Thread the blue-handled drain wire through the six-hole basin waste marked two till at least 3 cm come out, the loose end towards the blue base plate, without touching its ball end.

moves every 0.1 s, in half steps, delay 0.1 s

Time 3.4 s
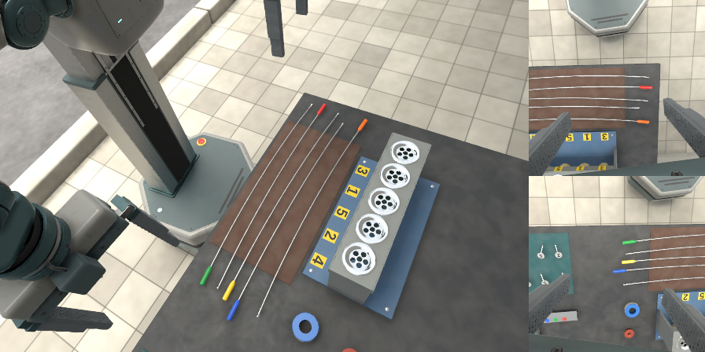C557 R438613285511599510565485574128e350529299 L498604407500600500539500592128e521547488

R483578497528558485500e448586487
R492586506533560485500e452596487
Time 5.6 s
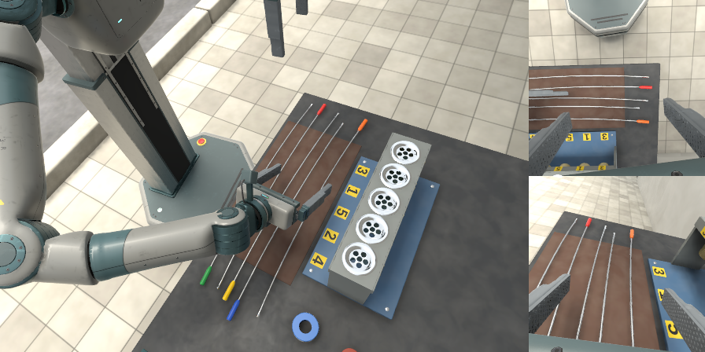C557 R503669364552549570583491445128e387614300 L498604407500600500539500592128e521547488

R548490595510498508500e580504521
R539490579508498507500e570500518
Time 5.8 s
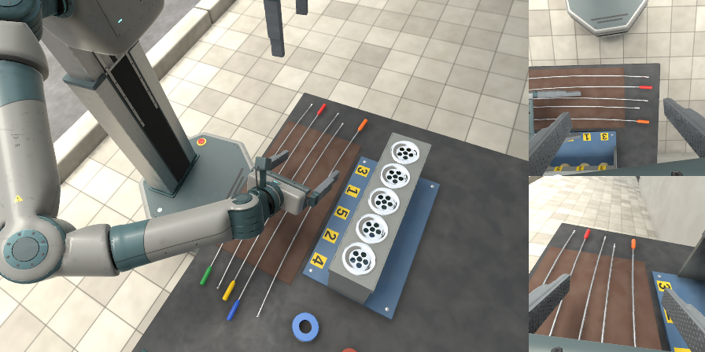C557 R507668370550548572584494445128e391614301 L498604407500600500539500592128e521547488

R530490565507498506500e558498515
R521492550504498505500
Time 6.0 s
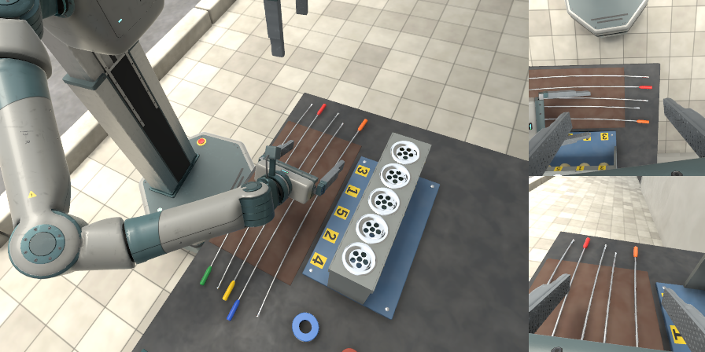C557 R510668377549547573584497446128e397614302 L498604407500600500539500592128e521547488

R514494535
R507494521501500502500
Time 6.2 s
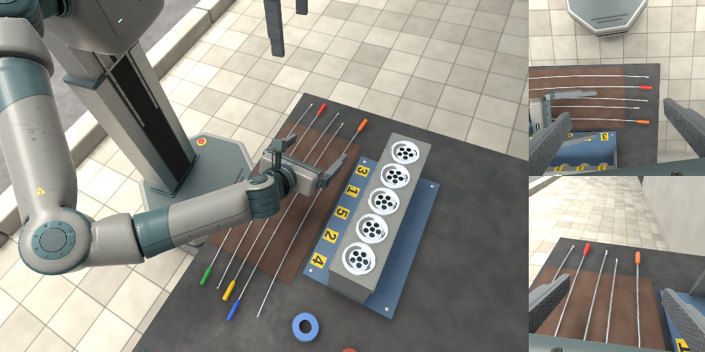C557 R512667380548547574584499446128e401613303 L498604407500600500539500592128e521547488

R502496510501500502500
hold
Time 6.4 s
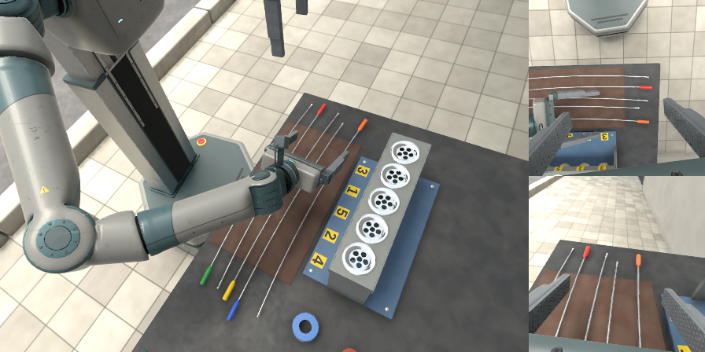C557 R512667382548547574584500446128e403613304 L498604407500600500539500592128e521547488

R499498503
hold
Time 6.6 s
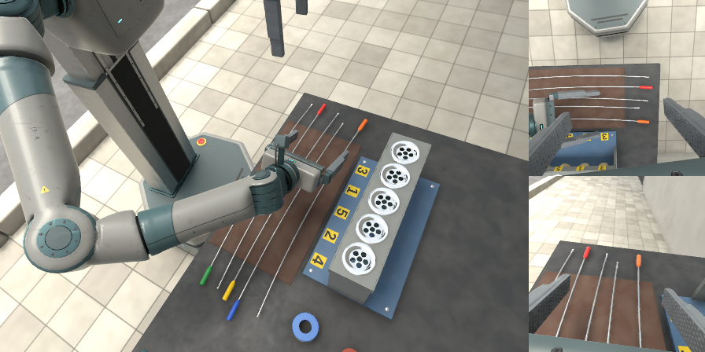C557 R512667382547547575584500446128e403613304 L498604407500600500539500592128e521547488

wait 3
R498496505
hold
hold
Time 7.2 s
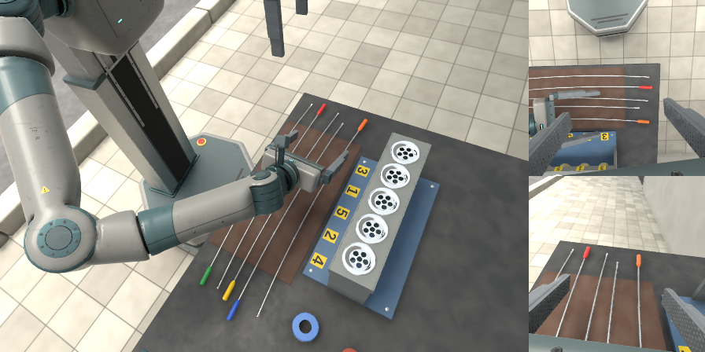C557 R512667382547547575584500446128e403613304 L498604407500600500539500592128e521547488

hold
R499508503500500500460 L503498516
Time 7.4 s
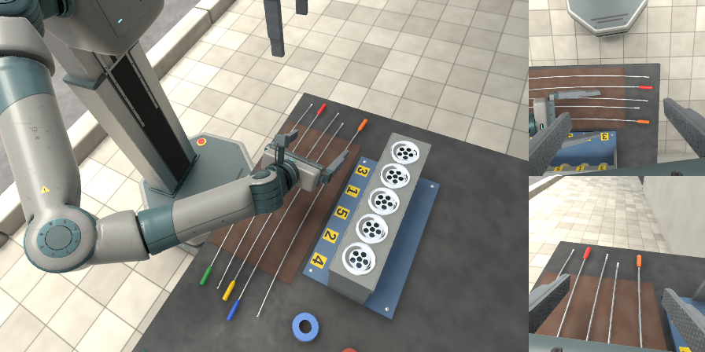C557 R512667382547547575584500446128e403613304 L498604407500600500539500592128e521547488

R499520503500500500460 L510498531
R497542503500500500460 L520498557
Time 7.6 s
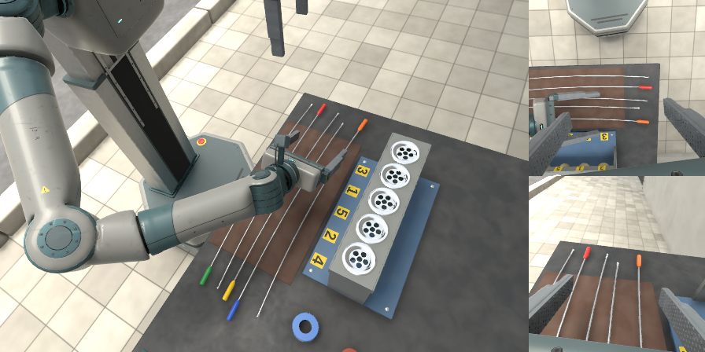C557 R512667382547547575584500446104e403613304 L499604408500600500539500592128e521547488

R497556503499500498460 L527500573
R497556503499500498460 L527500573
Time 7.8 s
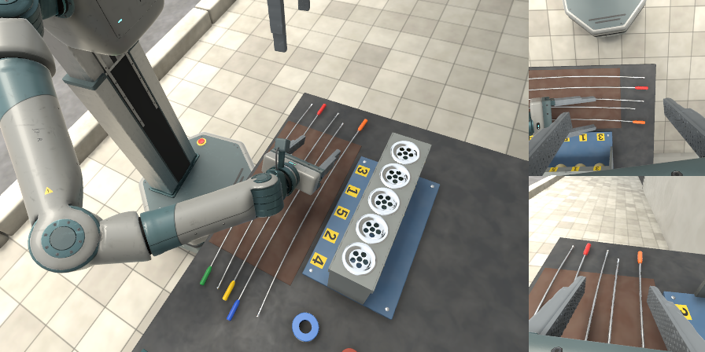C557 R512671382547547575584500446071e403615305 L500604412500600500539500592128e522547492

R499544503497500499465 L520500559
R499524503 L512498536
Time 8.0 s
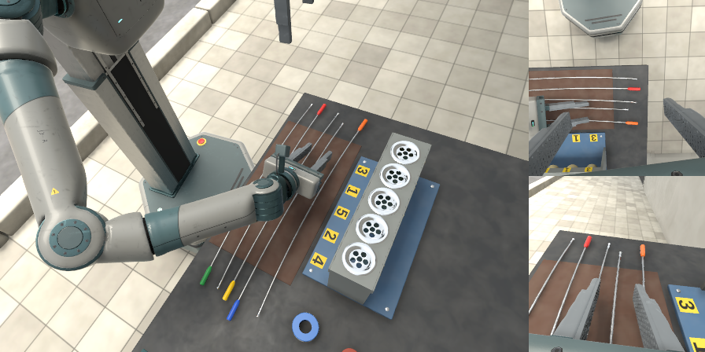C557 R512676382548547575584500446032e403618306 L503604418500600500539500592128e522548499

R498512501
R498504501500500500500
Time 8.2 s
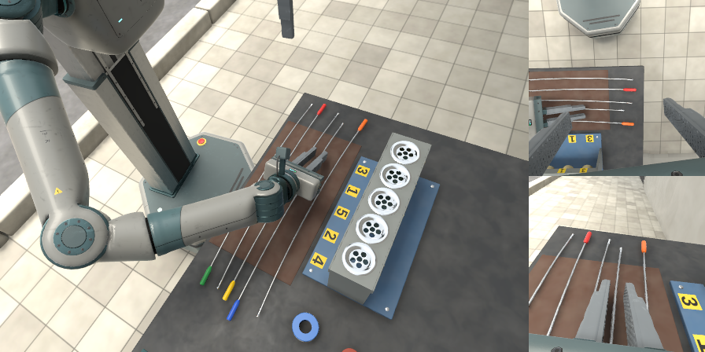C557 R512678383547547574584499446020e403620307 L504604421500600500539500592128e523549502

hold
hold
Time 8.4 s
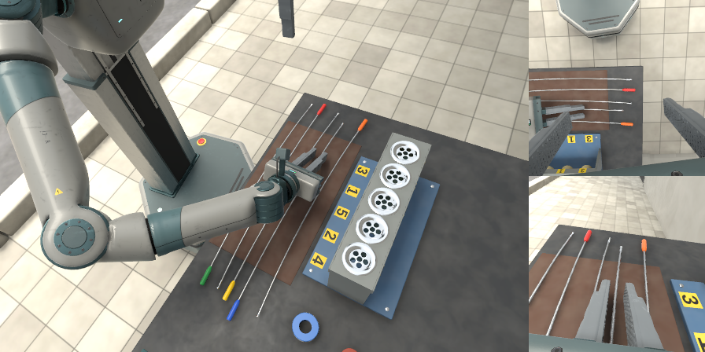C557 R512678382547547574584500446020e403620307 L504604421500600500539500592128e523549503

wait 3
L497498503
hold
L496496506
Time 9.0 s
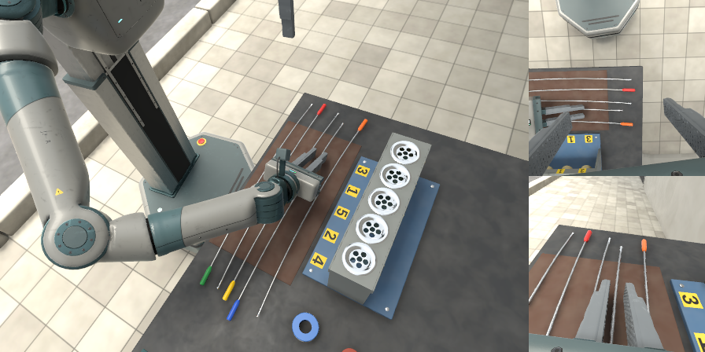C557 R512679382547547575584500446020e403621308 L504604421500600500539500592128e523548503

hold
L497498503
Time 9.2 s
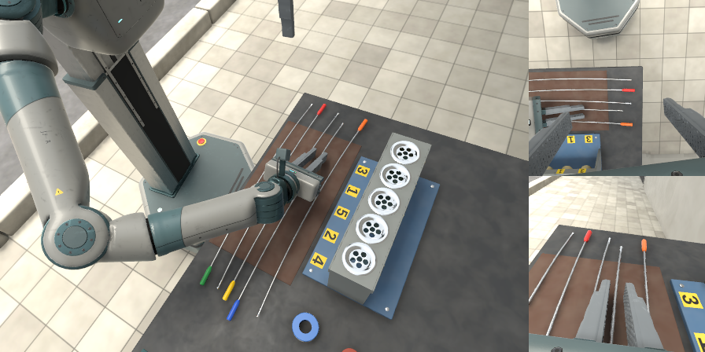C557 R512679382547547574584500446020e403621308 L504604421500600500539500592128e523548503

hold
hold
R498500501
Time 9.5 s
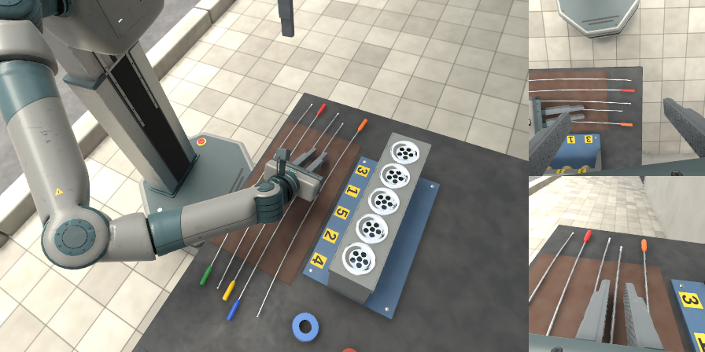C557 R512678382547547574584500446020e403621308 L504604421500600500539500592128e523548503

R498504501 L499498503
R499506503
R499508503
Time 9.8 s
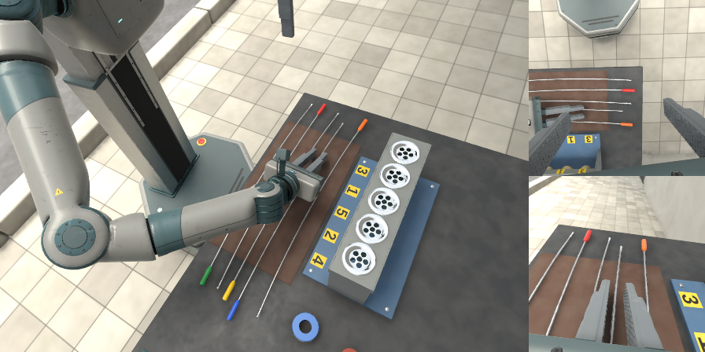C557 R512679382547547574584500446020e403621308 L504604421500600500539500592128e523548503

R499510503
R498510501
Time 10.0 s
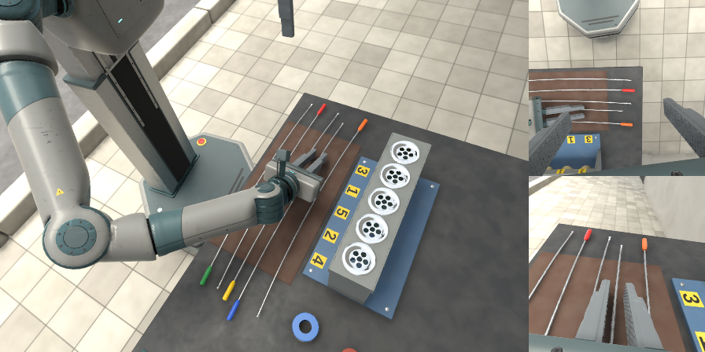C557 R512679382547547575584500447020e403621308 L504604421500600500539500592128e523548503

R498510501
R498508501
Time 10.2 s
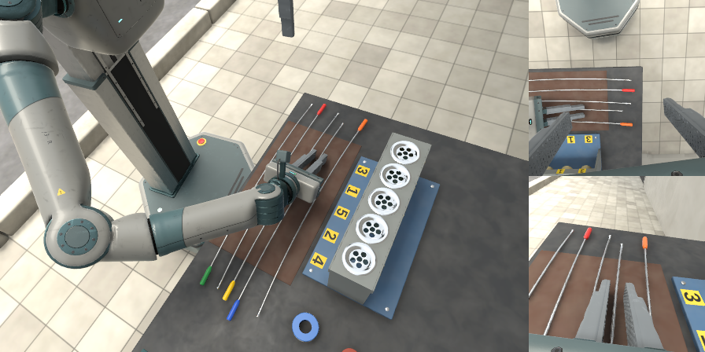C557 R512681382547547575584500447020e403622308 L504604421500600500539500592128e523548503

R499508503
R499498503
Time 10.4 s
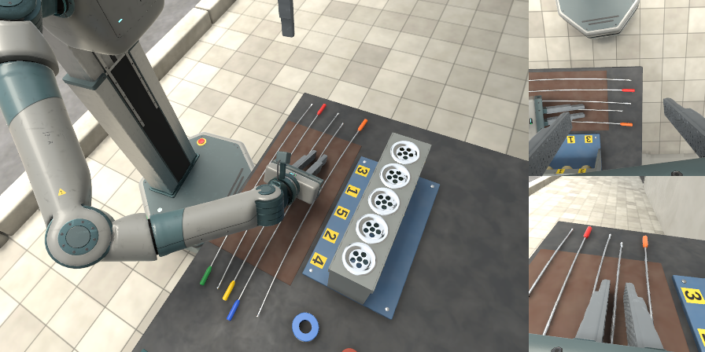C557 R512681382547547575584500446020e403622309 L504604421500600500539500592128e523548503

hold
hold
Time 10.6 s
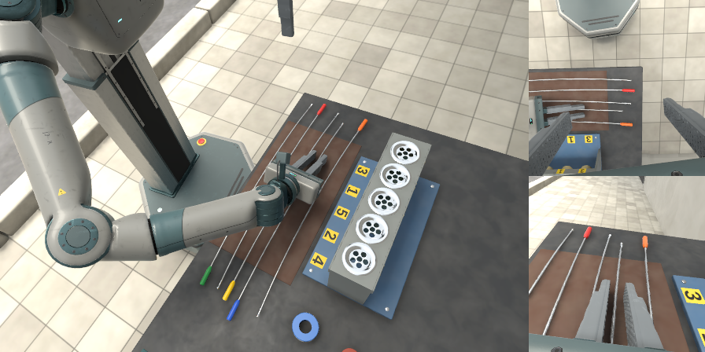C557 R512681382548546575584500446020e403623309 L504604421500600500539500592128e523548503

hold
hold
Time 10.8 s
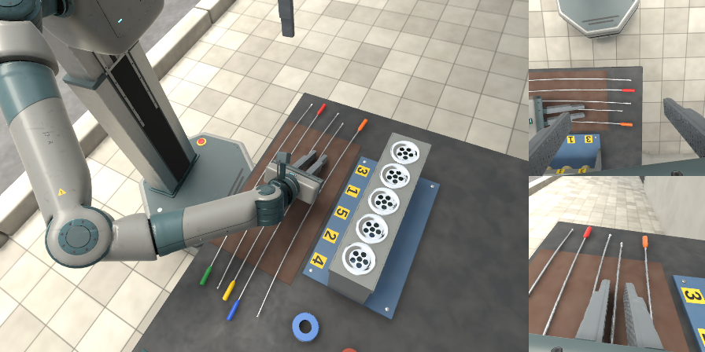C557 R512681382547547575584500446020e403622309 L504604421500600500539500592128e523548503

hold
R499500503500500500480
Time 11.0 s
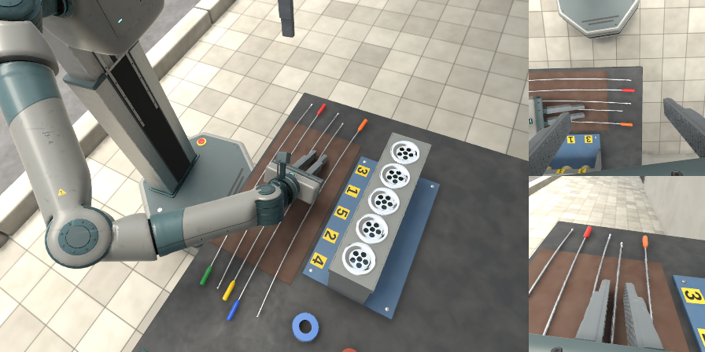C557 R512681382547547575584500446020e403622309 L504604421500600500539500592128e523548503

R499502503
hold
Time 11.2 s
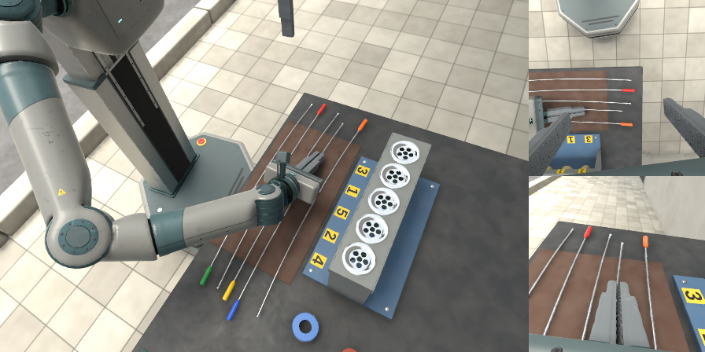C557 R512681382547547575584500446003e403622309 L504604421500600500539500592128e523548503

hold
hold
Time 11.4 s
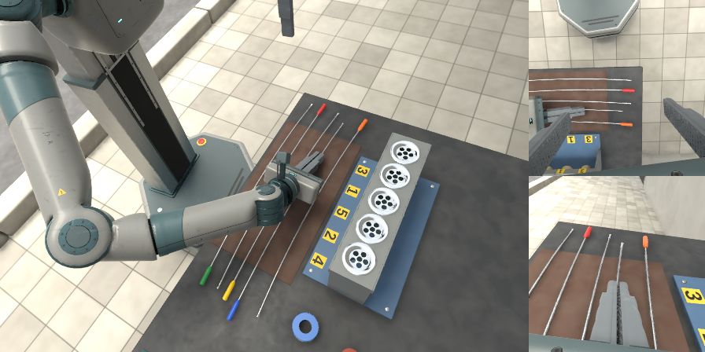C557 R512681382547546575584500446003e403623309 L504604421500600500539500592128e523548503

R497490499496500500500
R496476495492498502500
R491446491483494501500
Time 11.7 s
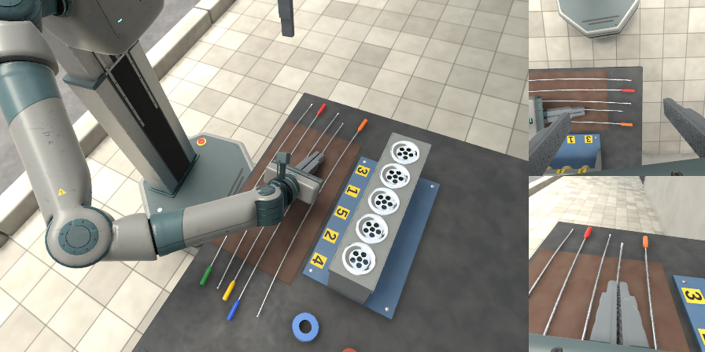C557 R512681382547547575584500446003e403622309 L504604421500600500539500592128e523548503

R488418483475488503500
R486394478466484502500
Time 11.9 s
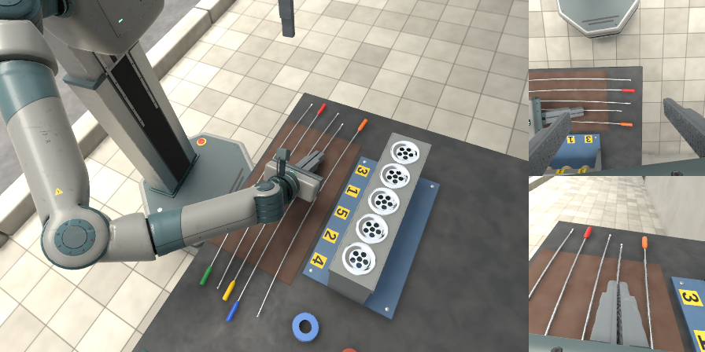C557 R512678382547549573585498447003e403619307 L504604421500600500539500592128e523548503

R486384469461480502500
R487386462458478504500
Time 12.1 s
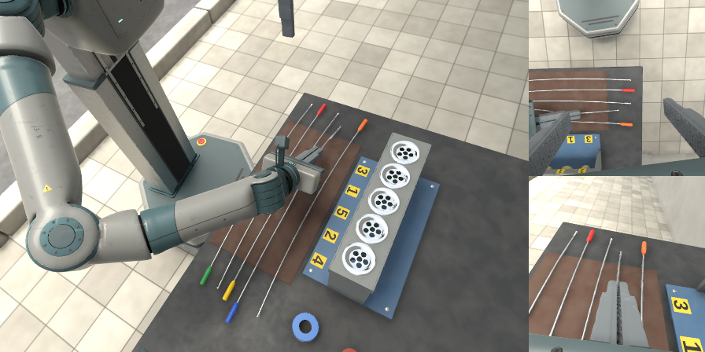C557 R511671380544556571587494451003e405610303 L504604421500600500539500592128e523548503

R489390457456478505500e534382478
R490394454456478505500e535388486
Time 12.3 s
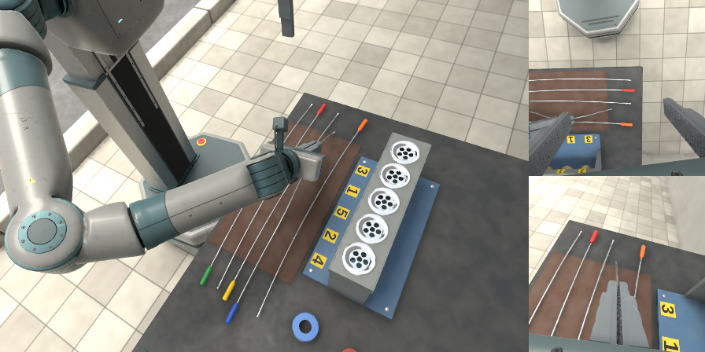C557 R510661377540564566590489457003e406600300 L504604421500600500539500592128e523548503

R489396452456478505500
R491396451456478505500
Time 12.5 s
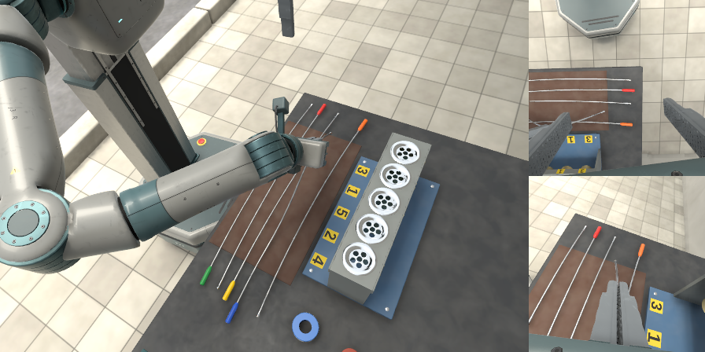C557 R509651372534574558593485466003e410586298 L504604421500600500539500592128e523548503

R491394451455478503500
R493394451455478503500
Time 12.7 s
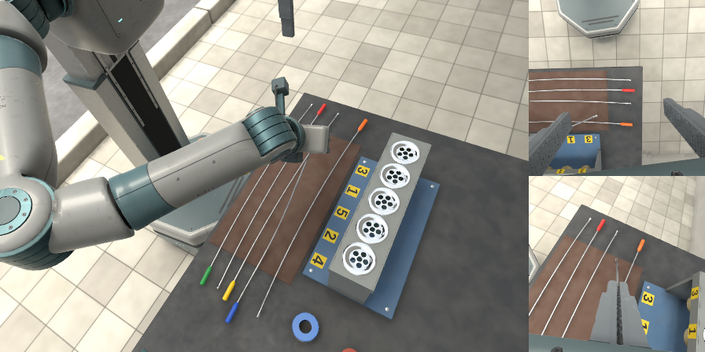C557 R508645369531579553594483471003e411583297 L504604421500600500539500592128e523548503

R493396451453478504500
R494400450454478506500e539406517
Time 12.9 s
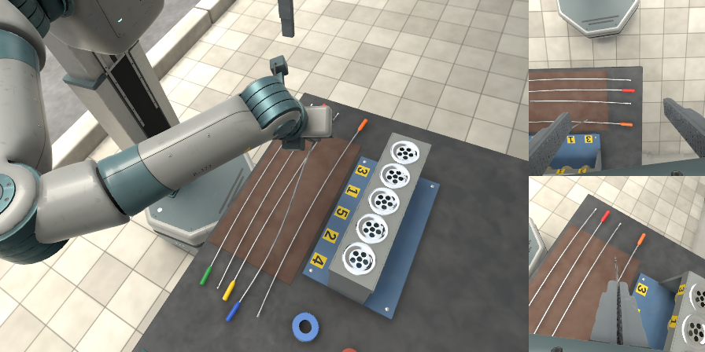C557 R508636365527585544596480480003e413575297 L504604421500600500539500592128e523548503

R498406448454480506500
R505416443455480503500
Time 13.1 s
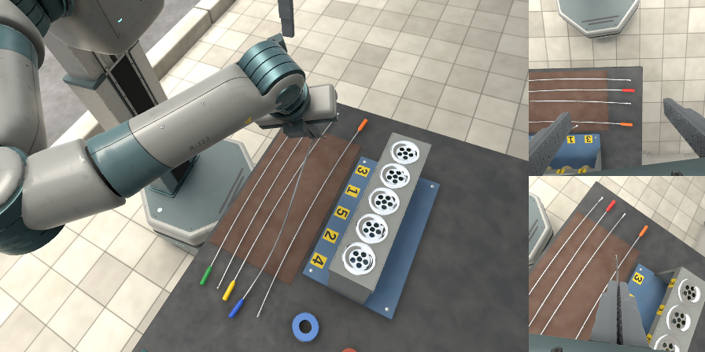C557 R507628361524591535597479488003e415568298 L504604421500600500539500592128e523548503

R513428441455480503500
R521444435455478503500
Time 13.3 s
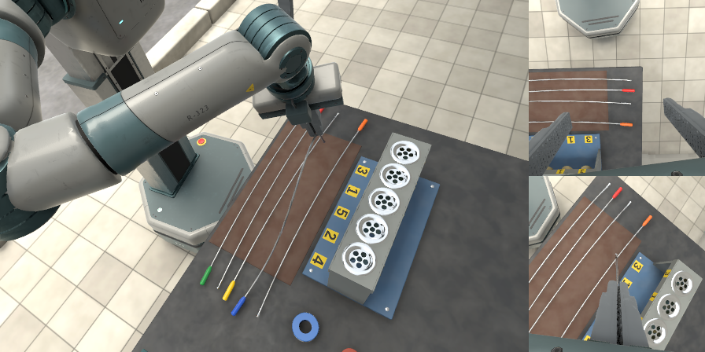C557 R508621356521595524598479496003e418561300 L504604421500600500539500592128e523549503

R527458435453478504500
R535472429453478504500
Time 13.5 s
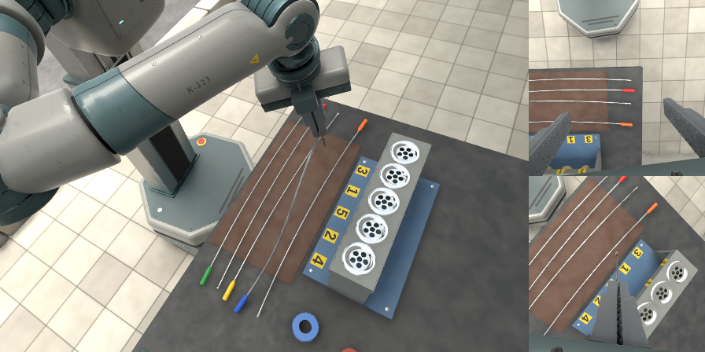C557 R509616351519597514598480505003e421556302 L504604421500600500539500592128e523549503

R542484428453480504500
R549494425455480503500
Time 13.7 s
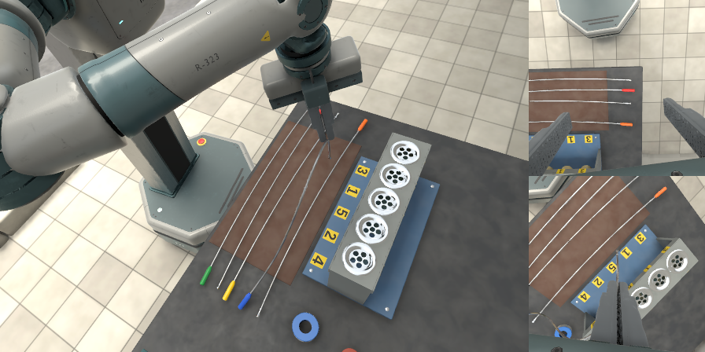C557 R513613343517598500597483515003e426551306 L504604421500600500539500592128e523549503

R551500424455480503500
R554502422454478501500e546484534
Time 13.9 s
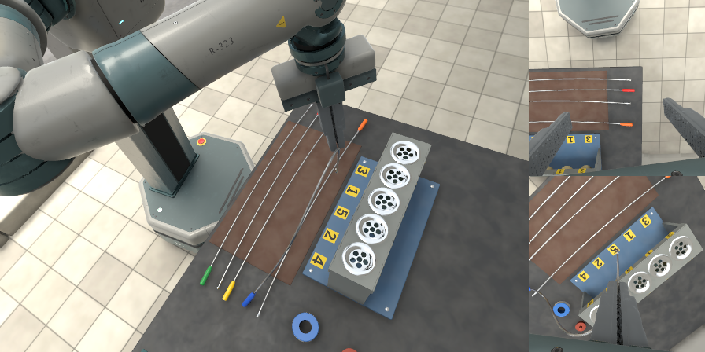C557 R516613339517598491597486521002e428550307 L504604421500600500539500592128e523549503

R553502423454478501500e547484536
R551500428457480502500
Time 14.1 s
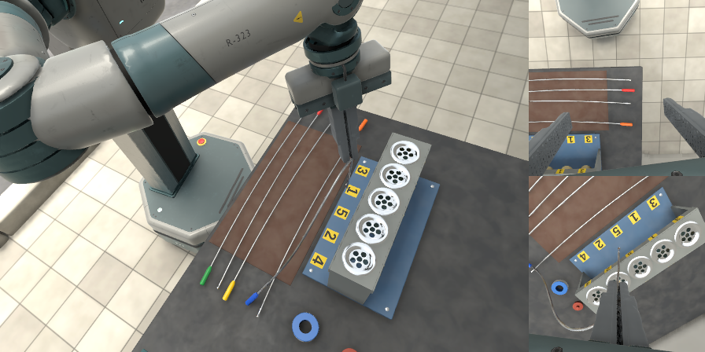C557 R520613332516597481595489528002e431549310 L504604421500600500539500592128e523549503

R547500434459482501500
R537500450468486502500
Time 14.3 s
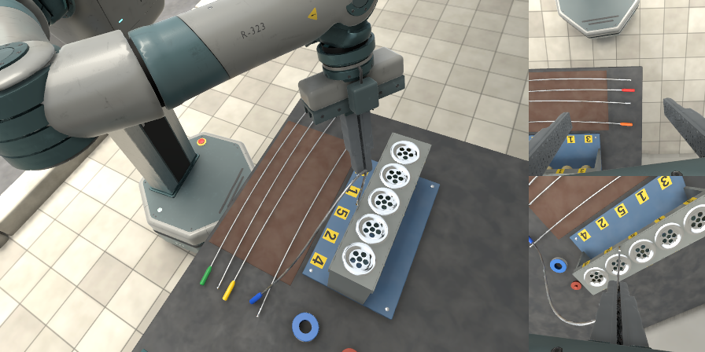C557 R524614326517594470594494535002e434548312 L504604421500600500539500592128e523548503

R525500464478490499500
R511498482487494500500
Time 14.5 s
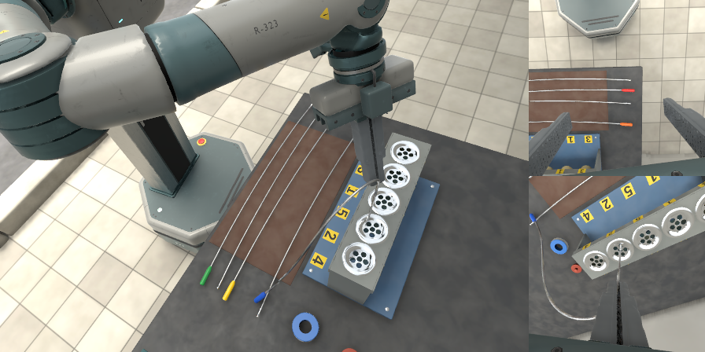C557 R528614321518590461592498539002e437548314 L504604421500600500539500592128e523548503

hold
hold
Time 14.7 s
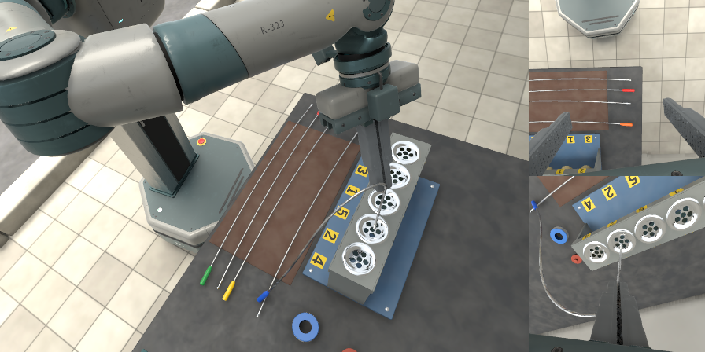C557 R530614319519588457591500541002e438548315 L504604421500600500539500592128e523548503

R498498501500500500500
R499498503
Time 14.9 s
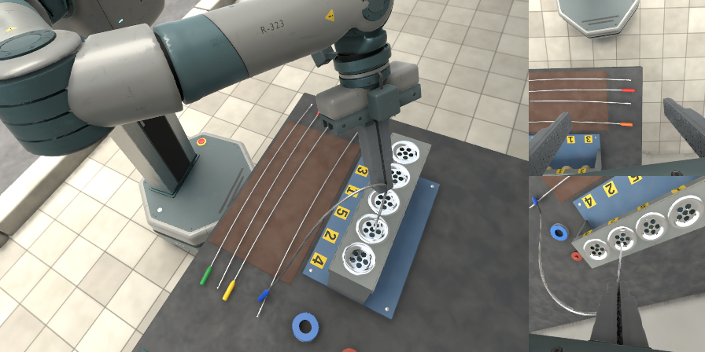C557 R530614319520588457591501542002e438548315 L504604421500600500539500592128e523548503

hold
hold
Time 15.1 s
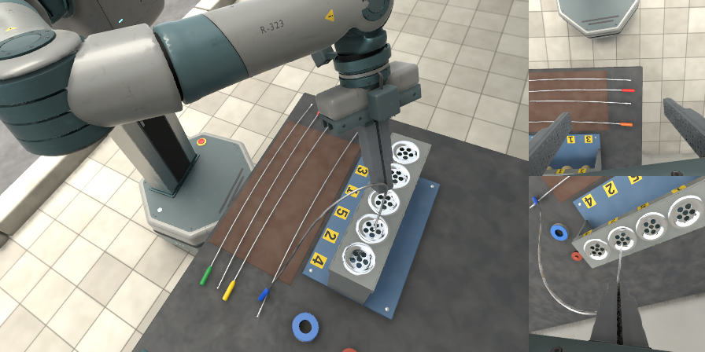C557 R530614318519588457591501542002e438548315 L504604421500600500539500592128e523548503

hold
R495504504
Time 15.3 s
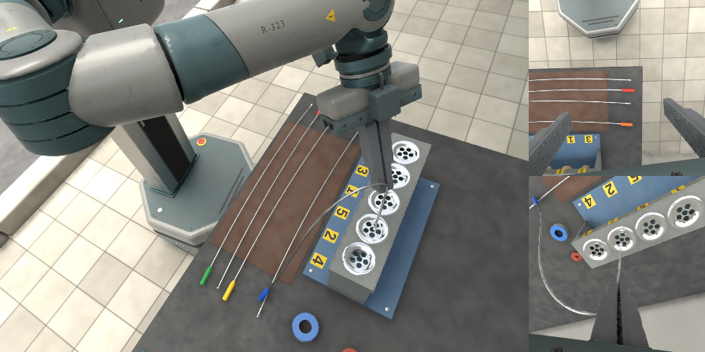C557 R530614319519588457591501542002e438548315 L504604421500600500539500592128e523548503

R494510507
R496516506
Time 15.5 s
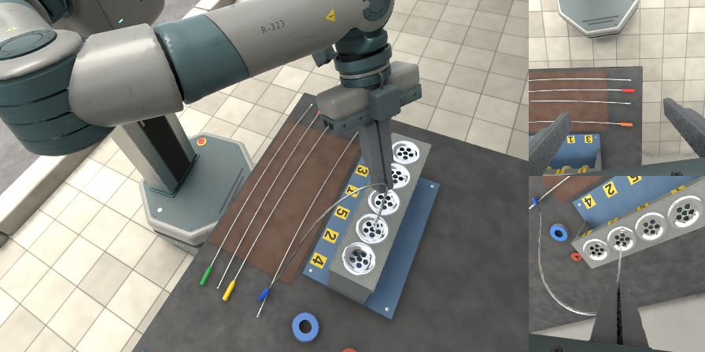C557 R530614319519588457591500542002e438548315 L504604421500600500539500592128e523548503

R497516503
R497516503
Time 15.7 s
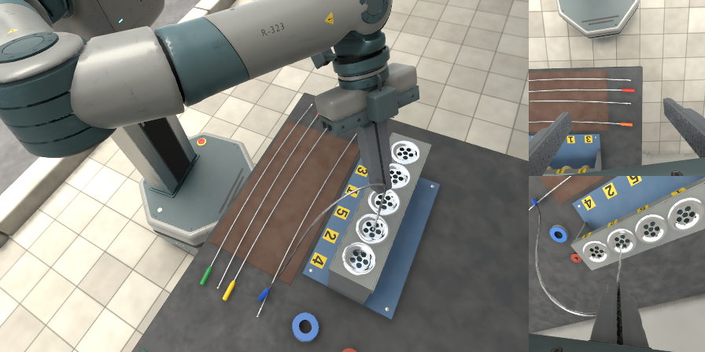C557 R530616319519588457591501542002e438548315 L504604421500600500539500592128e523548503

R497518503
R499528503
